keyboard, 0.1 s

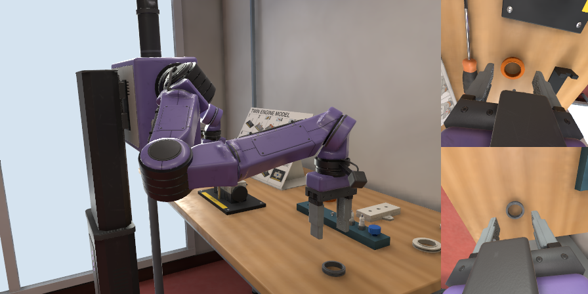R 218 324 719, -1 100 1, 91 0 42, 60. L -39 357 1372, 0 100 0, -91 0 -42, 72. Base. Camera 416, -1 19 98, 100 4 0

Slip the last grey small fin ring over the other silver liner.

R> f5
